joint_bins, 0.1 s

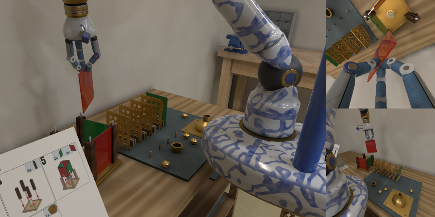R joints -40 38 -20 66 4 79 -4, 556 230 310, 4 -15 -99, 89 45 -3, 0, tips 0 -9 146, 5 4 146, -6 4 145. Torso joints 577. Base. Camera -58 820 542, 46 -80 -39, -85 -52 6

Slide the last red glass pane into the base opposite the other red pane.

126 142 127 104 131 141 149 43 128 128 128 128 128 128 128 128 128 128 128 128 128
